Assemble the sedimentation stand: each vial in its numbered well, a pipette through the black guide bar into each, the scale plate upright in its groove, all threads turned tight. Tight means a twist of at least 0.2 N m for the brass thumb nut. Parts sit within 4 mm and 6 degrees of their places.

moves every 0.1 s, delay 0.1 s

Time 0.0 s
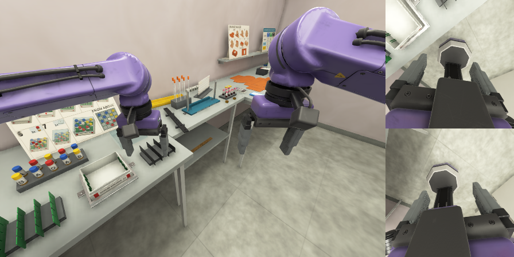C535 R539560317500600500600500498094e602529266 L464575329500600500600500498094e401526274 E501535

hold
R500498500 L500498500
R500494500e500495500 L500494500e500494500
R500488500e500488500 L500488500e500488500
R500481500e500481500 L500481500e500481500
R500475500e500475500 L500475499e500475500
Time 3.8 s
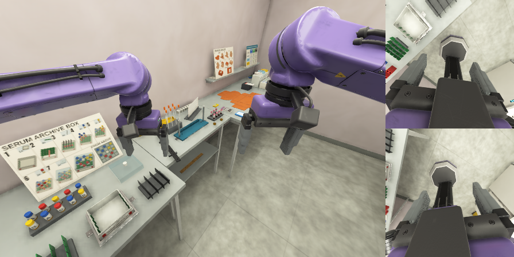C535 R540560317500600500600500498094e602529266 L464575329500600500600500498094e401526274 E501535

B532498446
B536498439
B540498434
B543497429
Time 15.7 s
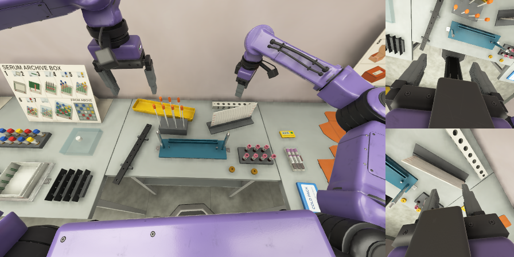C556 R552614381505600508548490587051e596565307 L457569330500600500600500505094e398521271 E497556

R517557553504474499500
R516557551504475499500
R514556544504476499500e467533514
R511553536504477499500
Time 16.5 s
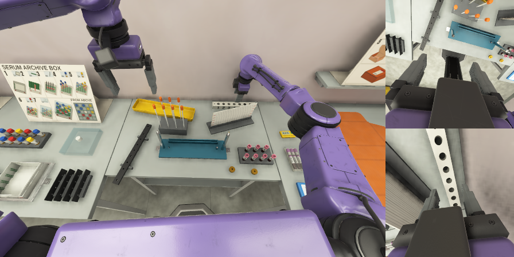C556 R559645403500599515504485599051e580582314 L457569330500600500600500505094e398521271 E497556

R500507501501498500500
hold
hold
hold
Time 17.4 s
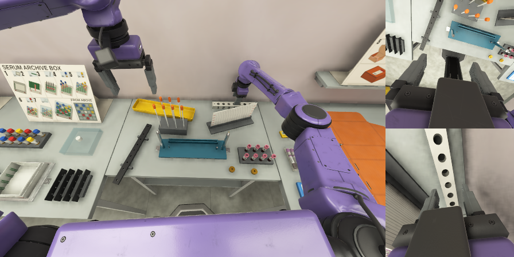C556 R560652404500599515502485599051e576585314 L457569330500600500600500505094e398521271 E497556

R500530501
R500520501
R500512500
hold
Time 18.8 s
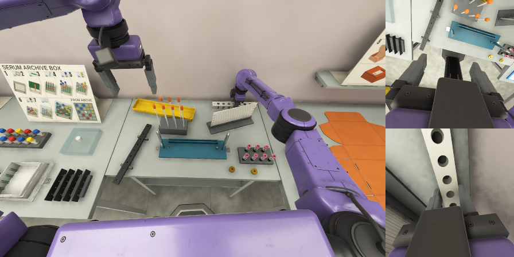C556 R560660404500599515502485599037e572588315 L457569330500600500600500505094e398521271 E497556

R497454495e527482495
R493440488e534477494
R489434480
R484434470
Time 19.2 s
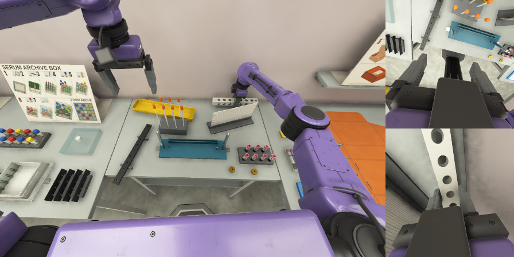C556 R558647403500599516502484599037e582582313 L457569330500600500600500505094e398521271 E497556

R480438462
R475445453e536474484
R472451447e532479484
R469459442
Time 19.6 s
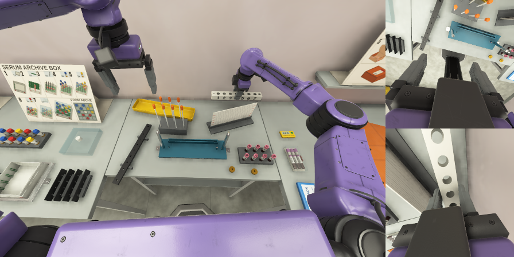C556 R552628392500599516502484599037e594573308 L457569330500600500600500505094e398520271 E497556

R467465440
R465471438
R463476436
R460481436e507485493
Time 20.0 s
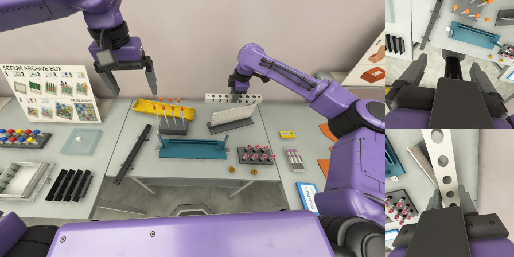C556 R542618374500599516502484599037e601568304 L457570330500600500600500505094e398521271 E497556

R456486438e501487497
R451493442e493489503
R445500448e483490510
R440510456e472493517
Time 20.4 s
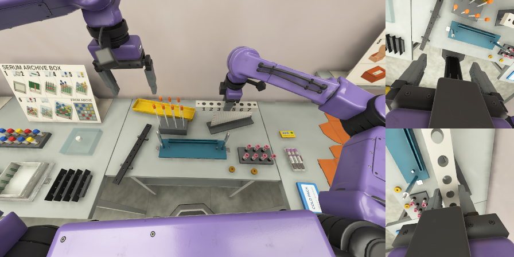C556 R529613355500599516502484599037e600563304 L457569330500600500600500505094e398521271 E497556

R437519466e463498522
R438530473e457506524
R441539477500500500500e455511523
R449548477e461518519
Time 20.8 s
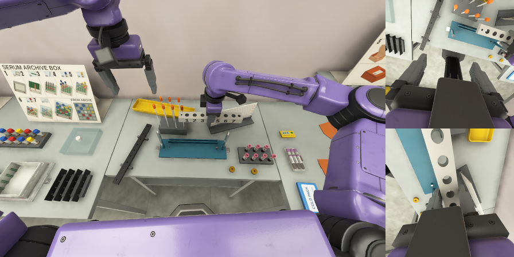C556 R511620345501599515502485599037e588564310 L457569330500600500600500505094e398521271 E497556

R459554475e467524515
R473557473e477529510
R484557472
R493551477
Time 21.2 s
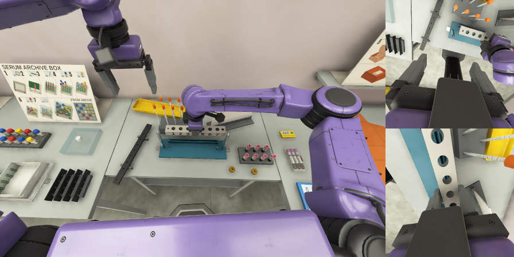C556 R498636337501599516502484599037e579572314 L457569330500600500600500505094e398521271 E497556

R498543483
R500531490
R501522495e498513500
R500512498e499509500
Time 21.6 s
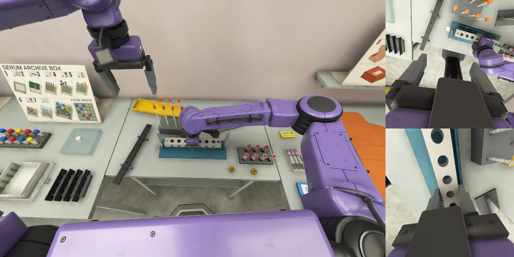C556 R497650332500599516502484599037e578577314 L457569330500600500600500505094e398521271 E497556

hold
hold
hold
hold
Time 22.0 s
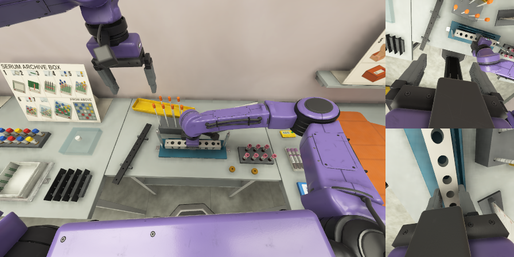C556 R497651332500599516502484599037e578578314 L457568330500600500600500505094e399520271 E497556

hold
R500500500500501500500
R500501499
R500503499
R500504499
R500505499
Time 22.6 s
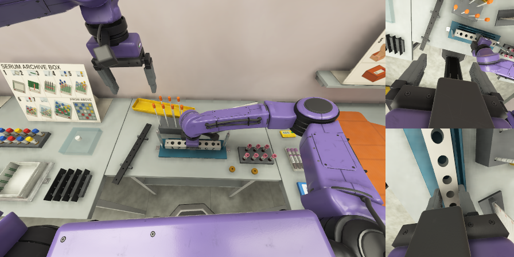C556 R497652332501599516503484599037e578578314 L457568330500600500600500505094e399520271 E497556

R500506500
R500506500
R500506500
R500506500
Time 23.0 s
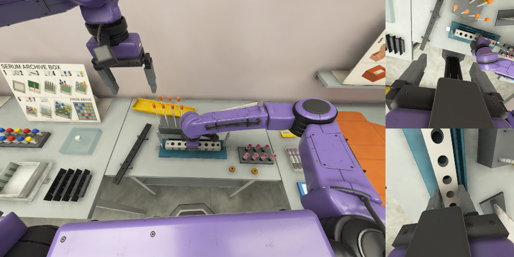C556 R497654332500599516503484599037e578579315 L457568330500600500600500505094e399520271 E497556

R500506500
R500506500
R501506500
hold
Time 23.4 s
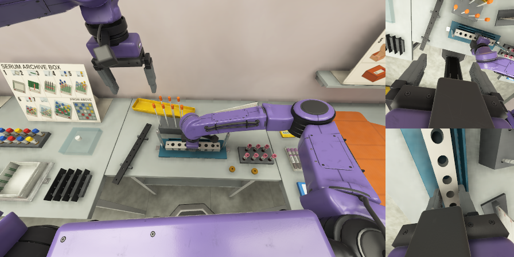C556 R497656332500599516503484599037e577580315 L457568330500600500600500505094e399520271 E497556

R500503500
R500501500
hold
hold
R500499500
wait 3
R500500500500500500510 L496503499
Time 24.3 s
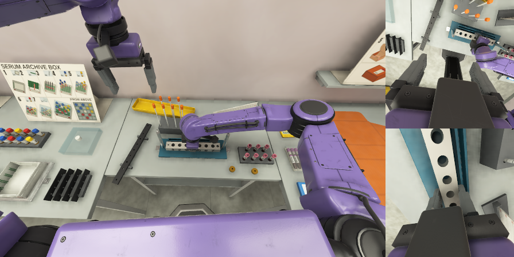C556 R497656332501599515503485599037e577580315 L457568330500600500600500505094e399520271 E497556

R500501500500500500507 L490508498
L478516495
R500500500 L466524493
R499494500 L454532491e462525485
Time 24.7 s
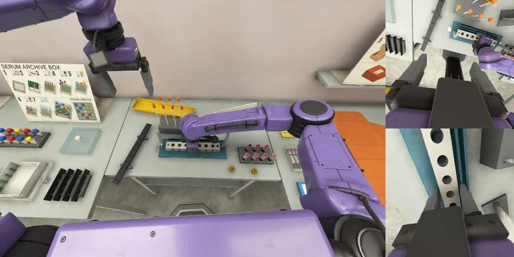C556 R497656332501599515503485599044e577580315 L453571330500600500600500505094e396521270 E497556

R501486498500497500500 L448538490e457532483
R508475494499487500500 L445540489e456537481
R519467487498475500500 L446540490e459538479
R535467478497467500500 L451536490e465537479
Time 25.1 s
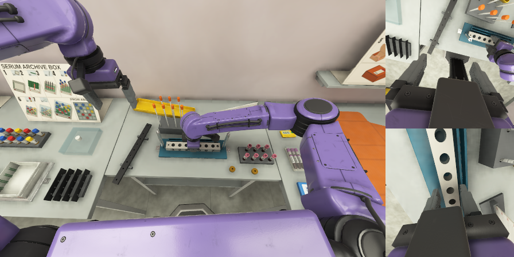C556 R499651331499599515493485599044e581577314 L436584326501600500600499505094e381533263 E497556

R549472469496464499500 L458531491
R560479463496463499500e565495464 L468524493
R566484462496462498500e570500454 L476518495
R570487466496460497500e569501446 L485511497
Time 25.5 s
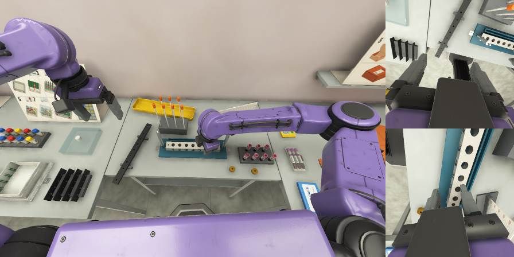C556 R513643322495599511461488591044e595575308 L425591324501600500600499505094e374541259 E497556

R574489472496459497500e565501437 L492506498
R576489482497459497500e558501431
R578489491497459496500
R579489500498461496500
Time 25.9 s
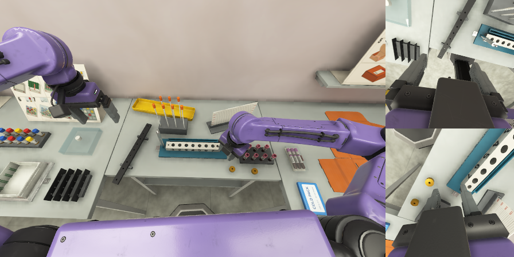C556 R537639314494600505423493563044e619575284 L422594324500600500600500505094e372544257 E497556

R578491506498462496500
R572498509498463496500 L499500500
R564506510498463496500
R548515507498467496500
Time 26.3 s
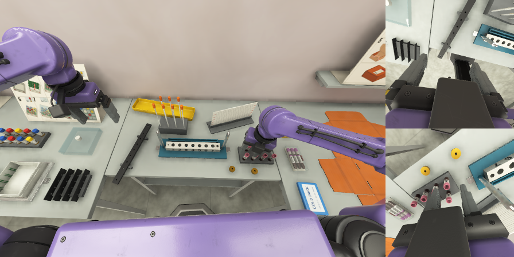C556 R560638317497600501404497528044e628575266 L422594324500600500600500505094e372544257 E497556

R531521505499472496500
R516520502500482497500
R507514501
R502508500
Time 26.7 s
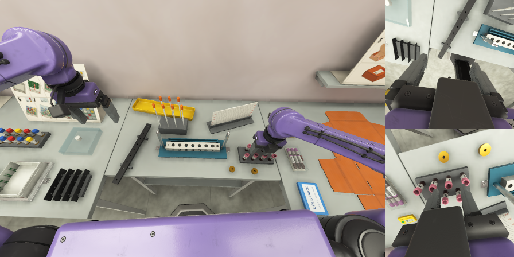C556 R567643318500600500400500504044e629575262 L422594324500600500600500505094e372544256 E497556

hold
hold
hold
hold
R500506500500500500487
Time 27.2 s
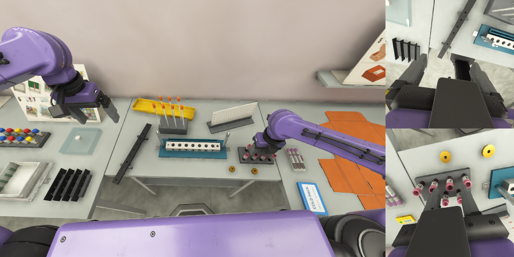C556 R568644318500600500400500503044e629576262 L422594324500600500600500505094e372544257 E497556

R500511500 L500500500
R500517500
R500519500
R500516500
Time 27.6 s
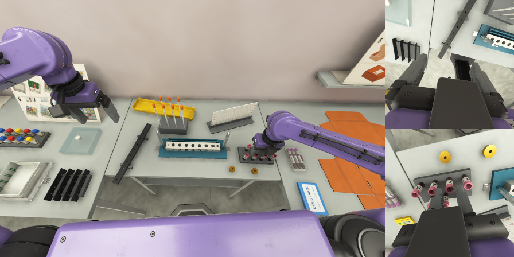C556 R568648318500600500400500503031e629576263 L422594324500600500600500505094e372544257 E497556

R500510500
R500505500
hold
hold
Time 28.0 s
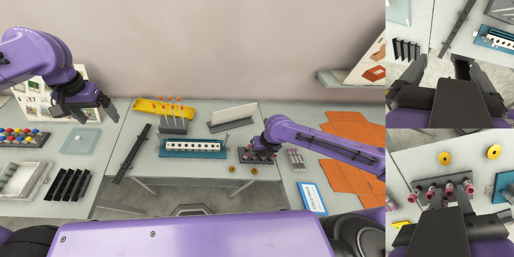C556 R568651318500600500400500503031e629577264 L422594324500600500600500505094e372544257 E497556

R500500500500500500482
hold
hold
hold
